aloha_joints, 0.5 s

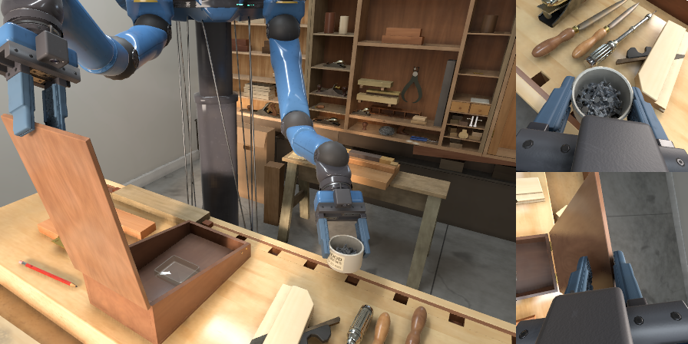R joints 13 79 44 11 -84 -62, 858 -344 369, 64 6 -77, 62 -63 47, 30. L joints -5 38 64 9 -44 -10, 833 125 79, 83 -18 -53, -21 -98 1, 67. Torso joints 670. Camera 1354 -178 512, -88 21 -42, 23 97 1
[-0.088, 0.660, 1.115, 0.156, -0.773, -0.173, 0.71, 0.219, 1.375, 0.767, 0.196, -1.468, -1.075, 0.32, 0.670]

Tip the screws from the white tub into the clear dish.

[-0.185, 0.657, 1.205, 0.136, -0.884, 0.146, 0.68, 0.218, 1.374, 0.769, 0.196, -1.469, -1.075, 0.32, 0.670]
